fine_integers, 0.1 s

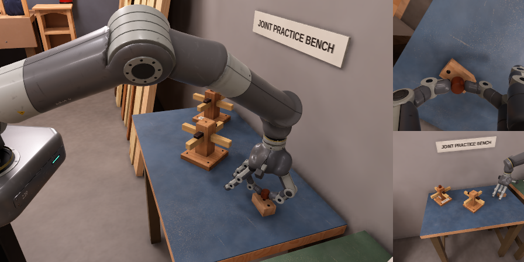R 702 211 48, 0 -1 -100, -87 50 0, 21, tips 0 -25 157, 30 107 171, 0 19 159, -30 112 166. Camera 545 -449 631, -6 87 -50, 100 8 2
70225,21128,4791,15676,-27205,80,2070,0,-2481,15727,3034,10706,17086,0,1919,15935,-3034,11152,16636

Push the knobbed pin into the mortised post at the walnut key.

70234,21139,5175,15675,-27205,77,580,0,-1846,15494,3034,10828,16946,0,786,15495,-3034,10417,17076
